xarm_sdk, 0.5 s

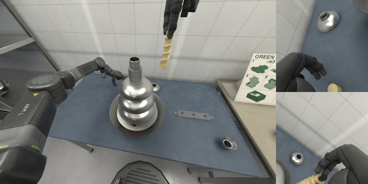R 449 -17 488, -1 0 -100, 100 2 -1, 18, tips 15 29 124, 24 62 126, 6 63 125, -10 42 56, -22 42 51. L 665 269 60, 0 0 -100, -50 87 0, 47, tips 15 -16 124, 24 -78 126, 6 -78 125, -10 -41 66, -22 -39 60. Base. Head 10 39. Camera 149 16 560, 67 13 -73, 17 -98 -2
right.set_servo_cartesian([449.3, -17.1, 488.2, -179.7, -0.1, 91.1])
right.set_gripper_position(162)
right.move_thumb(15.0, 29.4, 124.2)
right.move_index(24.0, 62.1, 125.7)
right.move_middle(5.7, 63.3, 125.4)
right.move_ring(-9.9, 42.5, 56.0)
right.move_little(-21.7, 41.6, 51.2)
left.set_servo_cartesian([664.7, 269.1, 60.2, 179.9, 0.0, -149.9])
left.set_gripper_position(416)
left.move_thumb(15.2, -15.8, 124.4)
left.move_index(23.6, -77.6, 125.6)
left.move_middle(5.9, -78.0, 125.3)
left.move_ring(-10.0, -40.6, 66.4)
left.move_little(-21.6, -38.7, 59.9)
base.move(0.0, 0.0, 0.0)
head.move(10.0, 39.1)

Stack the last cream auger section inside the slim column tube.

right.set_servo_cartesian([433.4, 77.7, 539.1, -179.8, -0.3, 104.6])
right.set_gripper_position(32)
right.move_thumb(15.0, 40.4, 121.2)
right.move_index(23.1, 56.3, 123.5)
right.move_middle(5.7, 57.3, 122.5)
right.move_ring(-9.9, 43.3, 55.2)
right.move_little(-21.6, 41.5, 50.4)
left.set_servo_cartesian([664.6, 269.4, 59.6, 179.9, 0.0, -150.0])
left.set_gripper_position(415)
left.move_thumb(15.4, -16.1, 124.4)
left.move_index(23.6, -77.3, 125.6)
left.move_middle(5.9, -77.7, 125.3)
left.move_ring(-10.0, -40.7, 66.5)
left.move_little(-21.1, -39.1, 59.5)
